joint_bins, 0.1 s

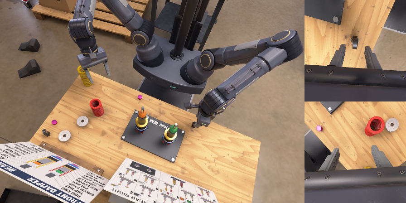R joints 82 27 99 104 -34 70 -32, 419 -254 183, 22 31 -93, 81 -59 0, 71. L joints 46 21 57 116 -41 64 -47, 379 239 74, 0 -1 -100, -98 -19 1, 42. Torso joints 375. Base. Camera 799 99 916, -45 -11 -89, -39 92 8

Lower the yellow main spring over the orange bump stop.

140 136 133 127 124 134 116 166 128 129 128 128 127 127 129 98 129 128 128 128
